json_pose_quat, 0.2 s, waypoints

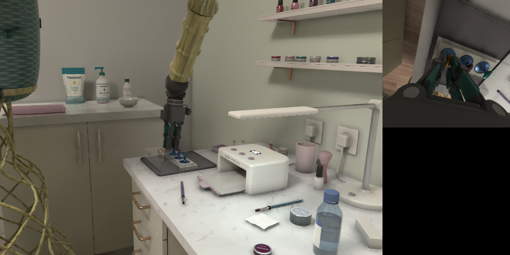R 621 -26 64, -10 0 -100, 4 -100 -1, 12. Camera 126 -1118 394, 46 86 -22, 88 -47 1
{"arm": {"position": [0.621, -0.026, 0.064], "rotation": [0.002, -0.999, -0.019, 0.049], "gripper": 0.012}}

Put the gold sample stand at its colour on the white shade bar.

{"arm": {"position": [0.618, -0.026, 0.059], "rotation": [0.001, -1.000, -0.019, 0.013], "gripper": 0.008}}
